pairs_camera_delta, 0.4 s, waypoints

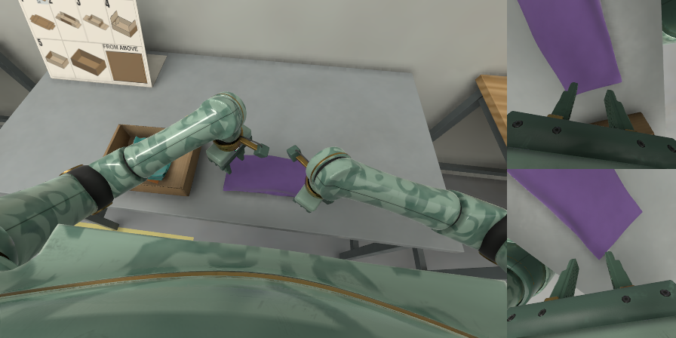R 143 63 574, 3 26 96, 62 -76 19, 43. L -54 -17 607, 2 41 91, -63 71 -31, 43. Base. Head 7 63. Camera 1399, 0 -45 -89

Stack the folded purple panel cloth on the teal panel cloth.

R: position x=-20 y=-9 z=+7 rotation rx=-0.5 ry=+5.6 rz=+20.2 grip=+4 | L: position x=+26 y=-30 z=+19 rotation rx=-6.5 ry=+9.6 rz=+18.5 grip=+4 | base forward=+0 left=+0 turn_left=+0.0
